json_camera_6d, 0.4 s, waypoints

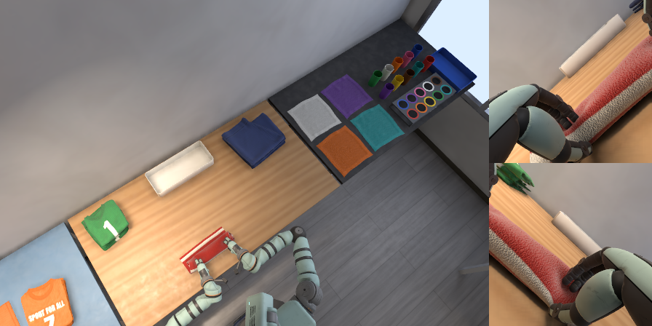R -90 436 1832, -38 11 92, -53 -84 -12, 27, tips 13 20 105, 18 60 106, 3 60 105. L -221 523 1786, -21 -1 98, 51 85 12, 28, tips 13 -19 105, 18 -59 105, 3 -59 105. Base. Camera 2662, 5 -39 -92
{"right": {"position": [-0.090, 0.436, 1.832], "rotation": [-0.761, 0.530, -0.376, -0.527, -0.842, -0.120], "gripper": 0.027, "thumb": [0.013, 0.020, 0.105], "index": [0.018, 0.060, 0.106], "middle": [0.003, 0.060, 0.105]}, "left": {"position": [-0.221, 0.523, 1.786], "rotation": [0.835, -0.523, 0.171, 0.510, 0.852, 0.116], "gripper": 0.028, "thumb": [0.013, -0.019, 0.105], "index": [0.018, -0.059, 0.105], "middle": [0.003, -0.059, 0.105]}, "base": [0.000, 0.000, 0.000]}

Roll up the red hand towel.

{"right": {"position": [-0.090, 0.437, 1.837], "rotation": [-0.761, 0.529, -0.376, -0.527, -0.841, -0.118], "gripper": 0.026, "thumb": [0.012, 0.021, 0.104], "index": [0.018, 0.057, 0.105], "middle": [0.003, 0.059, 0.105]}, "left": {"position": [-0.222, 0.525, 1.790], "rotation": [0.832, -0.527, 0.172, 0.514, 0.850, 0.116], "gripper": 0.025, "thumb": [0.013, -0.021, 0.104], "index": [0.018, -0.058, 0.105], "middle": [0.003, -0.059, 0.106]}, "base": [0.000, 0.000, 0.000]}
